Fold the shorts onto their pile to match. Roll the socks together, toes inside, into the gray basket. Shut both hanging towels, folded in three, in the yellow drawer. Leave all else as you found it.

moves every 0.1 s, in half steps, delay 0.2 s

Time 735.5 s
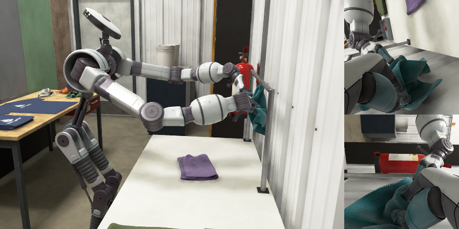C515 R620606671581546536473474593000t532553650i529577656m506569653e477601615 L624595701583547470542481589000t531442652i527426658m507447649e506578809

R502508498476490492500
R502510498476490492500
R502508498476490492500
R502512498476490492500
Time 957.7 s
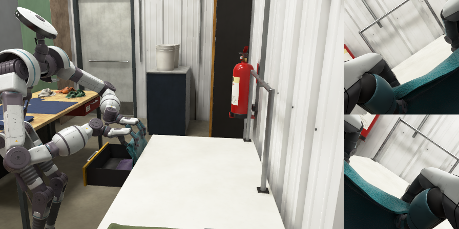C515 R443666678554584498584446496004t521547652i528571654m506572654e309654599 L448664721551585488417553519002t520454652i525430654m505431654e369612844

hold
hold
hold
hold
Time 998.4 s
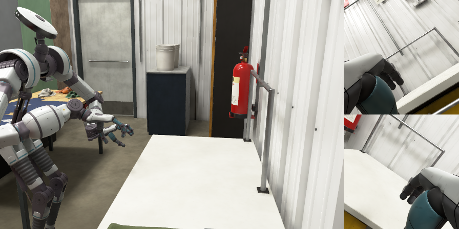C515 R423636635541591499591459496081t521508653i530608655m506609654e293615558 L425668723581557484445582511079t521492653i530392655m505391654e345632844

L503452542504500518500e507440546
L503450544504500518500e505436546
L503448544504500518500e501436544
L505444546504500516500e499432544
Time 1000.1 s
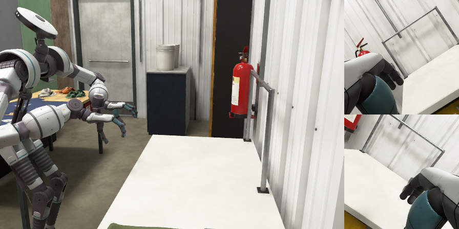C515 R423636636541591499591459496081t521508653i530608655m506609654e293615558 L427643746560579487423562515080t521492653i530392655m505391654e344597868

E397487
E426491
hold
hold
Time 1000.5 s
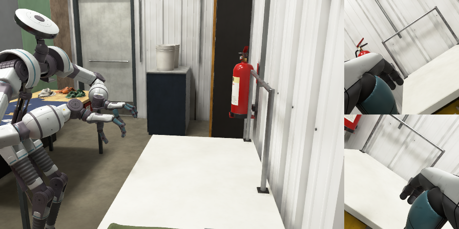C515 R423636635541591499591459496081t521508653i530608655m506609654e293615558 L427643746560579487423562515080t521492653i530392655m505391654e344597868

hold
hold
hold
hold
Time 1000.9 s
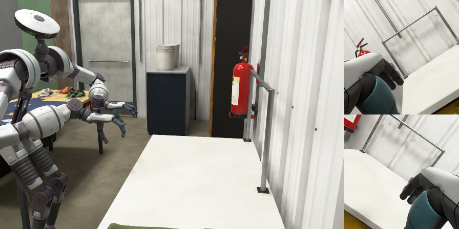C515 R423636635541591499591459496081t521508653i530608655m506609654e293615558 L427643746561579487423562515080t521492653i530392655m505391654e344597868

hold
hold
hold
hold
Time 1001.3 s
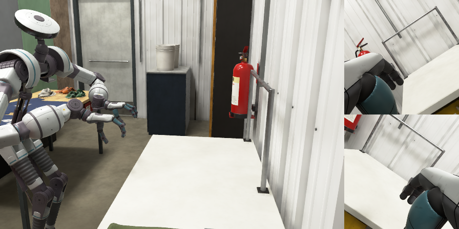C515 R423636635541591499591459496081t521508653i530608655m506609654e293615558 L427643746560579487423562515080t521492653i530392655m505391654e344597868

hold
hold
hold
hold
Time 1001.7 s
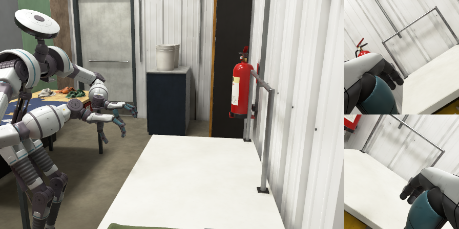C515 R423636635541591499591459496081t521508653i530608655m506609654e293615558 L427643746560579487423562515080t521492653i530392655m505391654e344597868

done
